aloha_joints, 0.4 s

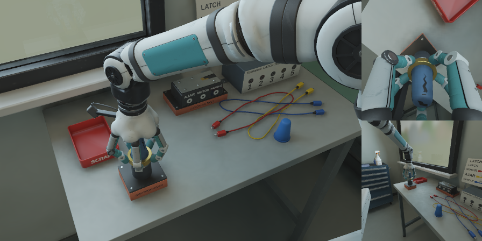R joints -38 25 97 0 59 124, 492 341 105, 0 0 -100, 7 -100 0, 52, tips 0 -34 146, 33 -11 146, 20 28 146, -20 27 145, -31 -10 145. Torso joints 625. Base. Camera -30 404 702, 69 -22 -69, -31 -95 0
[-0.667, 0.432, 1.689, 0.002, 1.021, 2.169, 0.33, 0.000, -0.034, 0.146, 0.033, -0.011, 0.146, 0.020, 0.028, 0.146, -0.020, 0.027, 0.145, -0.031, -0.010, 0.145, 0.625, 0.000, 0.000, 0.000]

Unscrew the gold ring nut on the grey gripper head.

[-0.670, 0.430, 1.687, -0.005, 1.026, 1.331, 0.23, 0.000, -0.009, 0.133, -0.002, 0.000, 0.125, 0.000, -0.001, 0.125, 0.001, 0.000, 0.126, 0.001, 0.000, 0.126, 0.625, 0.000, 0.000, 0.000]
